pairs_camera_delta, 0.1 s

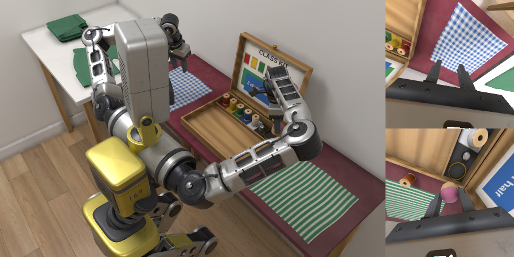R 304 -11 1183, 19 73 65, 27 -68 68, 41. L -52 -249 1349, 14 58 80, -82 -39 42, 40. Base. Camera 934, -3 -71 -70

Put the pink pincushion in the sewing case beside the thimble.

R: position x=-7 y=-12 z=+30 rotation rx=+0.0 ry=+0.9 rz=+0.7 grip=-5 | L: position x=+0 y=+0 z=+0 | base forward=+0 left=+0 turn_left=+0.0
